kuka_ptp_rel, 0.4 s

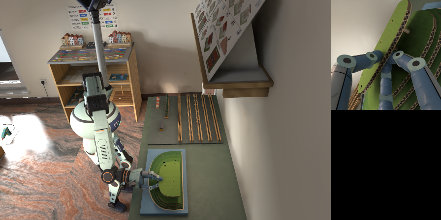R joints 55 73 76 114 77 27, 558 -437 920, 99 14 -7, -7 -1 -100, 1, tips 0 -14 146, 5 3 146, -4 3 146. Torso joints 320. Base. Camera 879 -1192 1909, -27 77 -57, 95 30 -6

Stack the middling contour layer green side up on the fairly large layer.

PTP_REL {A1 -0.04, A2 1.02, A3 -0.91, A4 0.07, A5 0.02, A6 -0.11}
GRIP(31.3)
